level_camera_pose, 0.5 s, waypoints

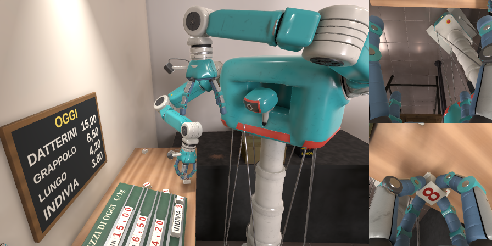R -22 512 832, -19 98 1, 23 4 97, 22, tips 0 -17 123, 18 0 123, 0 19 123, -17 0 123. L 44 142 583, 0 100 0, -68 0 73, 126, tips 0 73 123, 73 0 123, 0 -73 123, -73 0 123. Base. Camera 573, -1 31 95, 100 4 0
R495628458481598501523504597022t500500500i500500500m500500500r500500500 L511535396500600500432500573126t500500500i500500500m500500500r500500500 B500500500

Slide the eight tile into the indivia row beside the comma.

R493629448471596502585525546008t500510495i486500494m500485493r512500494
